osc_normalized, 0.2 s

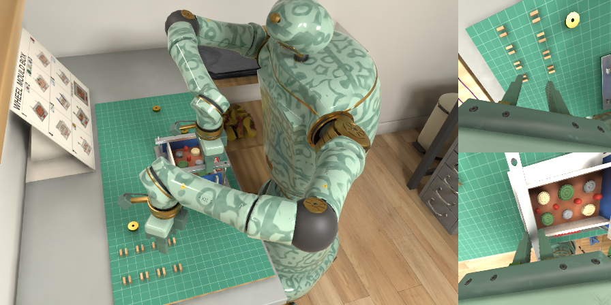R 397 89 106, 0 0 -100, 0 -100 0, 15. L 544 284 94, 0 0 -100, -55 -83 0, 44. Base. Camera 598 775 867, -25 -67 -70, -95 29 6

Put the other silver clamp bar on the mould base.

[0.000, -0.004, -0.030, 0.000, 0.000, 0.000, 1.00, 0.000, 0.000, 0.000, 0.000, 0.000, 0.000, 0.20, 0.000, 0.000, 0.000]
